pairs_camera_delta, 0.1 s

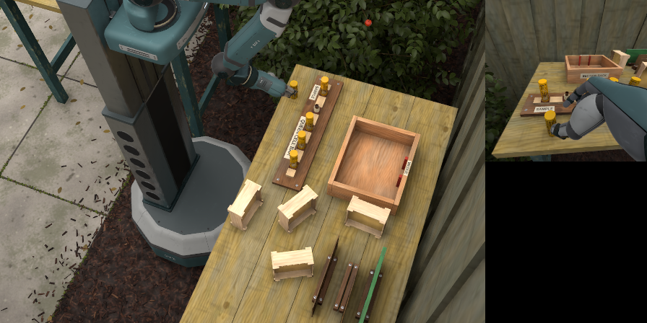R 140 -234 1921, 51 -4 86, 71 59 -39, 25, tips 15 19 125, 15 75 125, 6 43 74. Camera 1662, -8 -48 -87

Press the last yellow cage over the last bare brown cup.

position x=+0 y=+0 z=+0 rotation rx=-0.1 ry=+0.0 rz=+0.2 grip=-1 thumb thumb_x=+0 thumb_y=+0 thumb_z=+0 index index_x=+0 index_y=+0 index_z=+0 middle middle_x=+0 middle_y=+0 middle_z=+0
